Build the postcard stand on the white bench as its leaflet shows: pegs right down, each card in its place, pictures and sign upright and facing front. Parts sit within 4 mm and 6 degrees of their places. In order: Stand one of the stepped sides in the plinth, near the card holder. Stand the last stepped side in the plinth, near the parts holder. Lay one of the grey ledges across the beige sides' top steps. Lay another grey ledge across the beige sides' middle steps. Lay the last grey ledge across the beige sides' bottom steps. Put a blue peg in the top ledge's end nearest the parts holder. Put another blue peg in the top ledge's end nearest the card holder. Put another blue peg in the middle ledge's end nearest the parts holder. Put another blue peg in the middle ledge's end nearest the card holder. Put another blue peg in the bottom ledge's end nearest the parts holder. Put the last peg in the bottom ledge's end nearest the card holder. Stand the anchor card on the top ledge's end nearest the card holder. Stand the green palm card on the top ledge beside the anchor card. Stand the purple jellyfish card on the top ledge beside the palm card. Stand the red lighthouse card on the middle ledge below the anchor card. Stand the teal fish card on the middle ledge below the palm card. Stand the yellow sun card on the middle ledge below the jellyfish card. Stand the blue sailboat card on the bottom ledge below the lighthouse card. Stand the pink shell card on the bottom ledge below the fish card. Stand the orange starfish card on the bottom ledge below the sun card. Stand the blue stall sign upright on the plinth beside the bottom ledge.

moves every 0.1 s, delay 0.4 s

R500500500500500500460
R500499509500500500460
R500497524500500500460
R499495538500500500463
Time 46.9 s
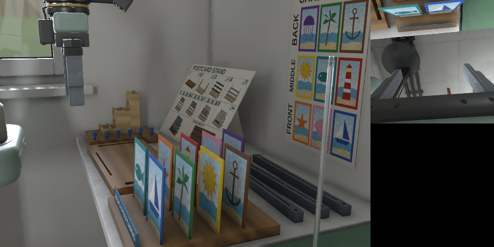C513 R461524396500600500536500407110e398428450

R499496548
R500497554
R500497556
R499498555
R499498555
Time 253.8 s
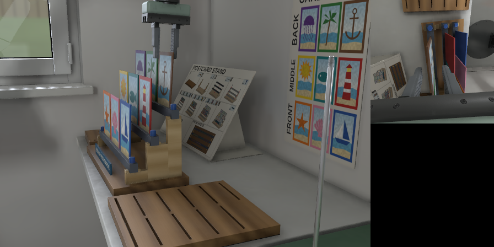C513 R493511480496600498409495460036e406440470

hold
hold
hold
R499499499
R498498499501500499500
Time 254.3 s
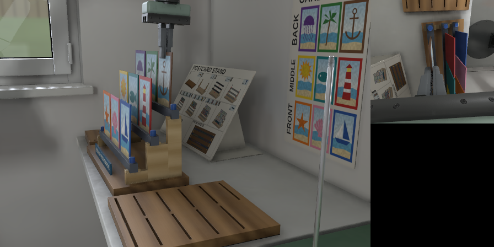C513 R493511480496600498409495460002e406440470

R498499499501500498500
hold
R500501500500500499500
R500501500
R500501500
hold
R500501500
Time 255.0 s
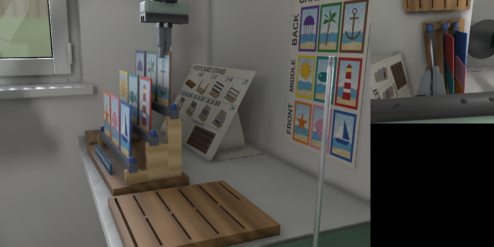C513 R492511479498600499409497460002e404439469

hold
hold
R500501500500500500533
hold
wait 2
R500494500
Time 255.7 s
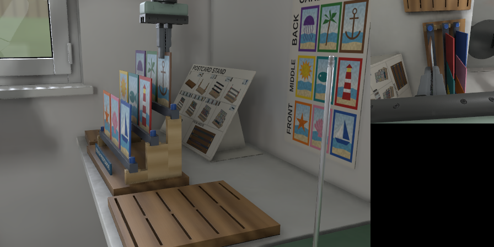C513 R492511479498600499409498460005e404439469

R500483500
R498476506
R494474516
R489477529500500501500
R485483539
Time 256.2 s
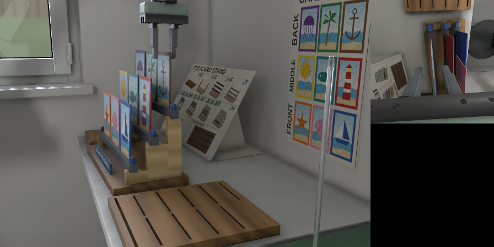C513 R492509479498600499409498460035e404439469

R484493542499500502500
R485504539
R490512528
R494515514
R498513505
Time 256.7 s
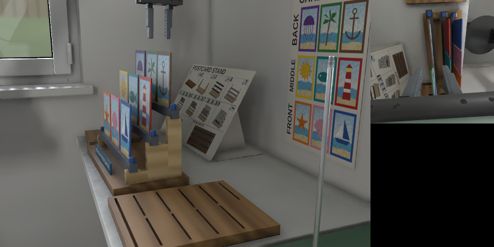C513 R487497493497600499409497460035e400438473

hold
hold
R499500499
hold
R500500500
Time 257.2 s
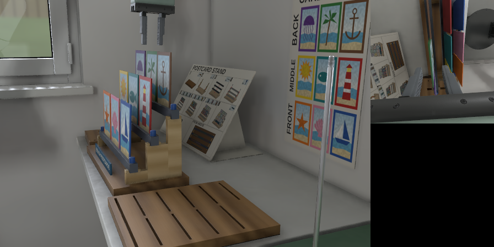C513 R483503504496600498409495460035e399438476

R500504500
R500512500
R500517500
R499517500
R499511499
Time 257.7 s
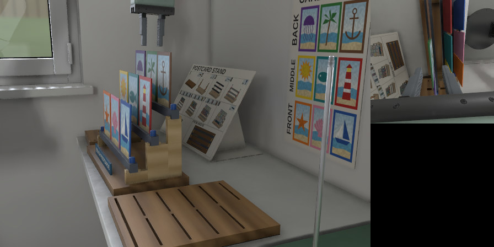C513 R482504504496600498409496460035e399438476

hold
R500501500
hold
hold
R500500500500500500465
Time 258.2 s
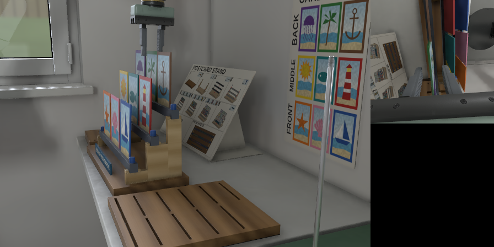C513 R482511503496600498409495460035e400438476

hold
hold
hold
R500499500
R499498499
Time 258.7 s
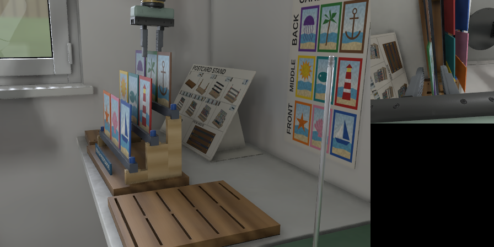C513 R482511503496600498409496460002e400438476

R499498499501500499500
R499499499501500498500
R499501499
hold
R500501500
R500501500
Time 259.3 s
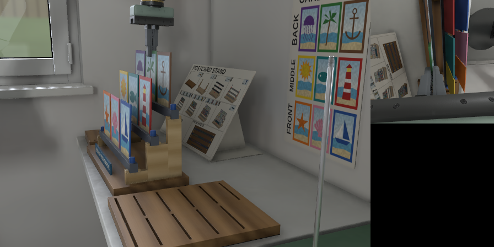C513 R482510503497600499409497460002e398437475

hold
hold
R500500500500500499528
hold
hold
